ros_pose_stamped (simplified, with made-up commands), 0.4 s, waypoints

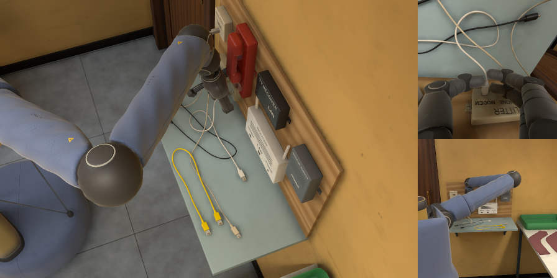R 604 -636 70, 31 4 -95, 38 91 16, 5, tips 0 -16 159, 15 8 161, -15 15 160. Base. Camera -102 -1177 1238, 41 34 -85, 64 -77 0
pose: {position: {x: 0.6039, y: -0.6359, z: 0.0697}, orientation: {x: 0.202, y: 0.967, z: 0.051, w: 0.148}}
gripper: {position: 0.0053}
thumb: {thumb_x: 0.0000, thumb_y: -0.0162, thumb_z: 0.1589}
index: {index_x: 0.0152, index_y: 0.0079, index_z: 0.1606}
middle: {middle_x: -0.0152, middle_y: 0.0152, middle_z: 0.1603}
base: {forward: 0.0000, left: 0.0000, turn_left: 0.000}

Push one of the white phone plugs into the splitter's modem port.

pose: {position: {x: 0.6123, y: -0.6411, z: 0.0704}, orientation: {x: 0.202, y: 0.967, z: 0.051, w: 0.147}}
gripper: {position: 0.0000}
thumb: {thumb_x: 0.0000, thumb_y: -0.0004, thumb_z: 0.1498}
index: {index_x: 0.0152, index_y: -0.0044, index_z: 0.1532}
middle: {middle_x: -0.0152, middle_y: 0.0026, middle_z: 0.1536}
base: {forward: 0.0001, left: -0.0001, turn_left: 0.000}
